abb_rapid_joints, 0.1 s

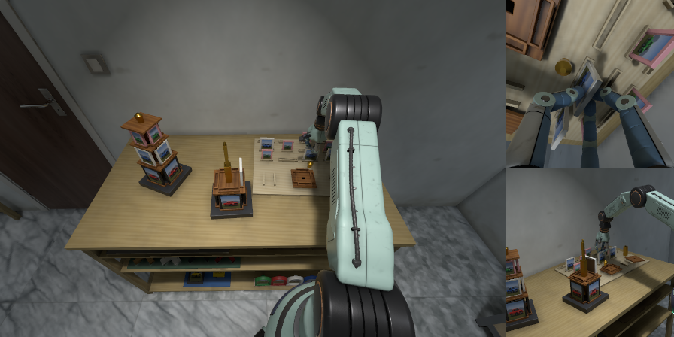R joints 44 60 59 7 47 -12, 500 -491 93, 15 -11 -98, 79 -58 18, 11, tips 0 -18 147, 9 6 148, -10 6 147. Torso joints 312. Base. Head -34 47. Camera 35 166 764, 56 -38 -74, -56 -83 0
MoveAbsJ [44.5,59.8,59.3,6.9,47.1,-12.1], vmax, fine, tool0;
g_MoveTo 10.8;
Set_thumb [0.0,-17.7,146.9];
Set_index [8.7,5.8,147.5];
Set_middle [-10.3,6.4,146.9];
Set_torso [312.2];
Set_base [0.0,0.0,0.0];
Set_head [-34.0,47.3];

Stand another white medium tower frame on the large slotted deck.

MoveAbsJ [44.5,59.5,59.4,6.9,47.3,-12.1], vmax, fine, tool0;
g_MoveTo 0.0;
Set_thumb [0.0,-17.3,146.6];
Set_index [3.2,2.1,146.5];
Set_middle [-5.3,3.5,146.9];
Set_base [-0.1,-0.1,0.0];
